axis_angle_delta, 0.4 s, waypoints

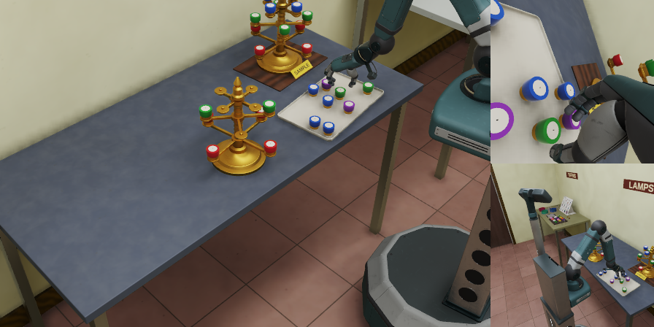R 519 -40 68, 9 -29 -95, 95 30 0, 45, tips 15 17 124, 24 77 125, 7 77 125. Base. Camera -246 1562 1240, 44 -61 -66, -81 -59 0

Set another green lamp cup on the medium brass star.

position: 0.0 -0.1 -2.5; rotation: -0.68 -0.22 -0.70 0.3; gripper: 4.5; thumb: 0.0 0.0 0.0; index: 0.0 0.0 0.0; middle: 0.0 0.0 0.0
base: 0.0 0.0 0.0
